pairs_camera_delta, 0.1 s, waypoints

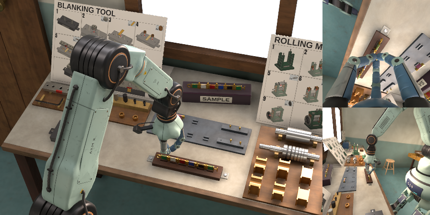R 24 127 1667, 4 68 73, 31 -70 64, 1, tips 0 -7 146, 7 4 146, -9 5 146. Camera 2171, -5 -68 -73

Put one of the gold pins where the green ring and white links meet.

position x=-2 y=+8 z=+3 grip=-1 thumb thumb_x=+0 thumb_y=+8 thumb_z=-4 index index_x=-12 index_y=-6 index_z=-7 middle middle_x=+13 middle_y=-6 middle_z=-8
